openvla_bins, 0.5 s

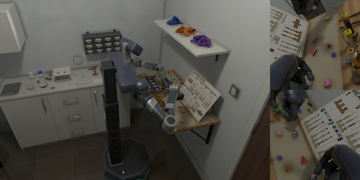R 350 103 1737, 1 82 57, 56 -48 68, 3, tips 18 34 106, 18 59 107, 6 45 62, -10 42 56, -22 42 51. L 292 21 1935, -1 82 57, -69 -42 59, 16, tips 17 -25 107, 17 -69 108, 6 -43 74, -10 -40 66, -22 -40 59. Base. Camera 2062, 0 -82 -57

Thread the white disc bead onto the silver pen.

69 71 150 128 128 128 0 128 128 128 128 128 128 128 128 128 128 128 128 128 128 128 149 166 140 128 147 141 43 128 128 128 128 128 128 128 128 128 128 128 128 128 128 128 128 128 128
